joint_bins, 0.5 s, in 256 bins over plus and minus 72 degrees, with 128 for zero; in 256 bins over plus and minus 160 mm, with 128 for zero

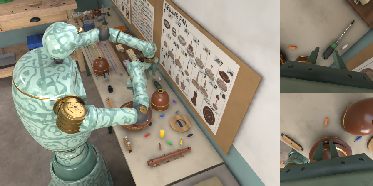R joints 72 1 -74 85 106 -127 -119, 448 50 96, 2 -1 -100, 88 -48 2, 20. L joints 94 31 -102 69 116 -83 -5, 603 211 83, 6 -7 -100, 92 39 3, 46. Torso joints 312. Base. Camera 104 -901 1103, 25 67 -70, 93 -36 -1

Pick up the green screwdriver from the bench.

128 128 128 128 128 128 128 46 123 114 132 108 120 127 94 108 128 128 128 128
